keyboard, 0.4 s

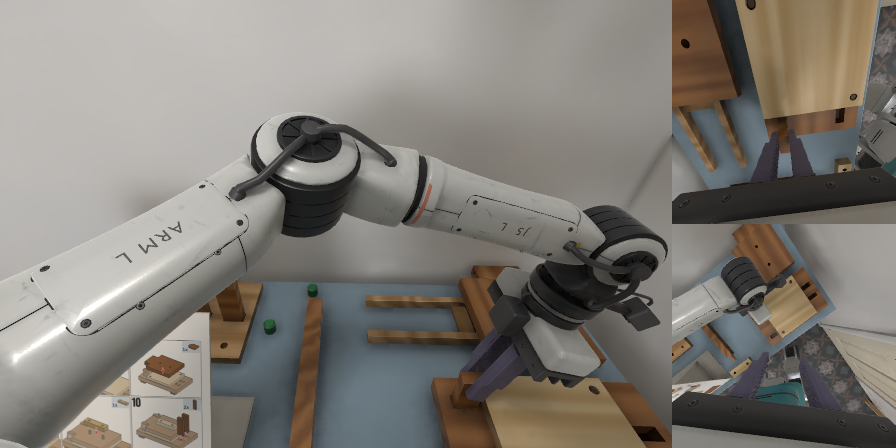R 232 154 84, -1 100 1, 68 1 -73, 56. L 197 434 236, -26 97 0, -3 0 -100, 17. Base. Camera 532, 0 56 83, 100 0 0

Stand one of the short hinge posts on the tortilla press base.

L> f10 x17
